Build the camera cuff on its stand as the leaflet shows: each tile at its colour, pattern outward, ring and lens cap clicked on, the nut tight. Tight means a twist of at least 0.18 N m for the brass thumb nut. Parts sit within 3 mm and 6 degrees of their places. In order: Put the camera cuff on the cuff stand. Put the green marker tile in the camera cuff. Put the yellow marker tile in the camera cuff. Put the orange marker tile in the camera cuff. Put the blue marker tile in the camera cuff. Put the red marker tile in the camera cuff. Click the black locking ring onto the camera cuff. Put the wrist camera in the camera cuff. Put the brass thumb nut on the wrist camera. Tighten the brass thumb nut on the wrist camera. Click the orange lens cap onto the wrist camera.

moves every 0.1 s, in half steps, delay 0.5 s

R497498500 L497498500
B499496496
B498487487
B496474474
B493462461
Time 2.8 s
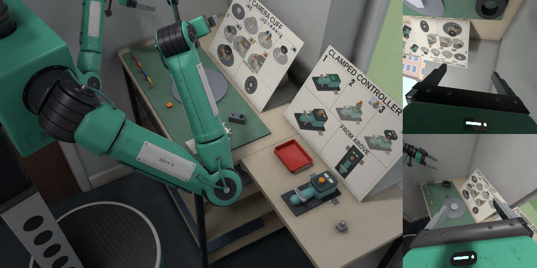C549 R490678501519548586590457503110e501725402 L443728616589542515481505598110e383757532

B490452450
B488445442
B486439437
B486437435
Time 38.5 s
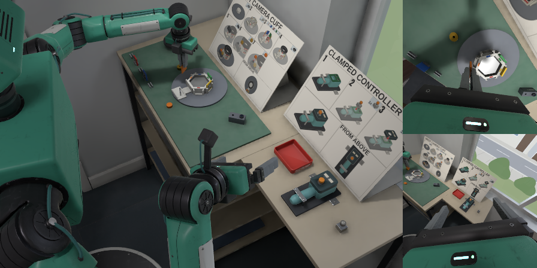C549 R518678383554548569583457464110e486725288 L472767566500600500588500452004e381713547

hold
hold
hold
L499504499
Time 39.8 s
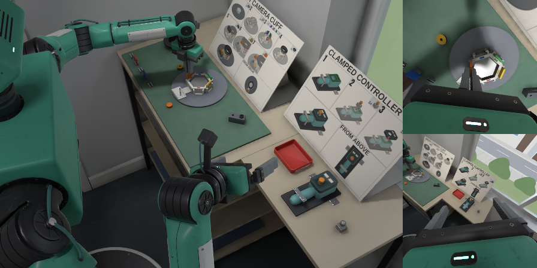C549 R518678383554548569583457464110e486725288 L475774564500600500584500446004e384717545

L499498499500500497500
L499498499
L499498499500500500500
hold
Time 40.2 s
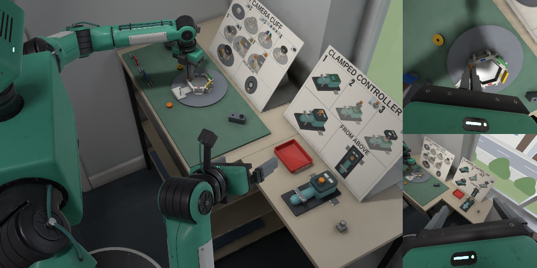C549 R518678383554548569583457464110e486725288 L476778564500600500584500446004e385719544

hold
L497498497500500500514
hold
hold
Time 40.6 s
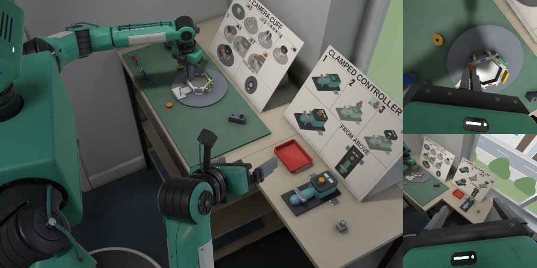C549 R518677383554548569583457464110e486725288 L475779564501600500584499446004e384719544

hold
hold
hold
L494474500500494500500
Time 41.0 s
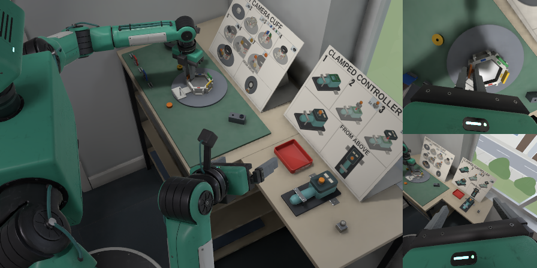C549 R518678383554548569583457464110e486725288 L475779564500600500584500446018e384719544

L482452502500486500503
L448452508500468500500
L415466514500450500500
L404480517500442500500
L407490517500442500500e423436512
L415498514499444501500e431450503
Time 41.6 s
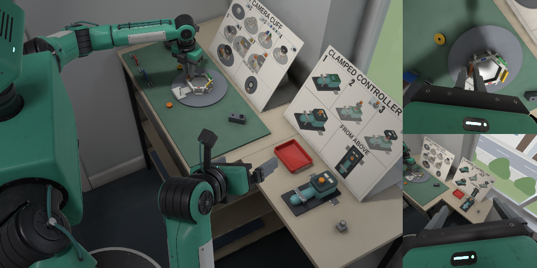C549 R518678383554548569583457464110e486725288 L475775565501600500586499449018e384718545

L421500513499444501500e434500482
L418506513500444500500e435542464
L414514515500446500500
L418522513500452500500
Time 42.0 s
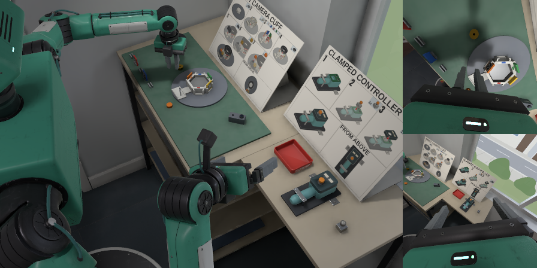C549 R518677383554548569583457464110e486725288 L458769568501600500598499483021e369709548

L439528509499464501500
L468528505500478503500
L490518502501490501500
L497506497
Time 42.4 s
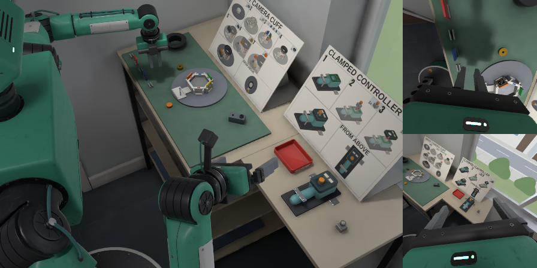C549 R518678383554548569583458464110e486725288 L441770572501600500597499524021e354706545

hold
hold
hold
hold
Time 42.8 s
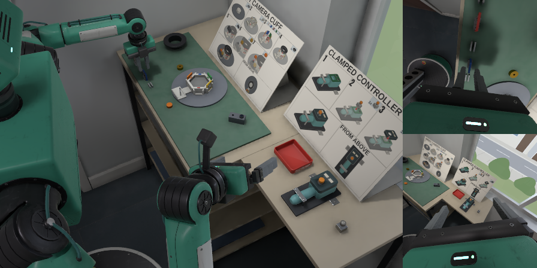C549 R518677383555548569583457464110e486725288 L430776574500600500589500546021e345713538

hold
hold
hold
hold
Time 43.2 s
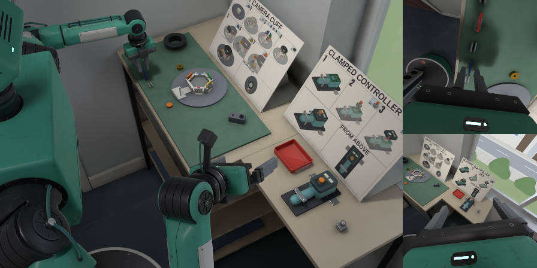C549 R518677383554548569583457464110e486725288 L430776574501600500589499546021e344713537

hold
L499510499
L499520499
L499522499
L499518499
hold
L500500497
hold
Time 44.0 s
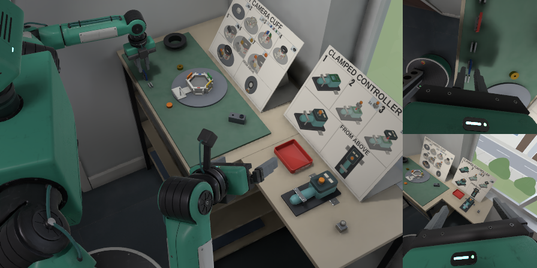C549 R518677383555548569583457464110e486725288 L430777574500600500589500546021e345714537

L499498499501500501479
hold
L499496499500500500500
hold
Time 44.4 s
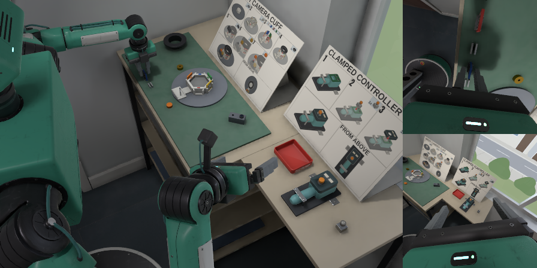C549 R518677383554548569583457464110e486725288 L430782574500600500589500546021e345715537

hold
hold
L500478497500506500500
L503456497500514500500
